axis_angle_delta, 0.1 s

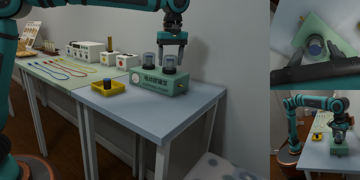R 613 -508 120, 0 0 -100, -68 73 0, 68. Camera -52 -805 275, 76 54 -36, 58 -81 1

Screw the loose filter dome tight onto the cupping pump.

position: 0.0 0.0 0.0; rotation: 0.12 0.11 0.99 0.5; gripper: 4.6
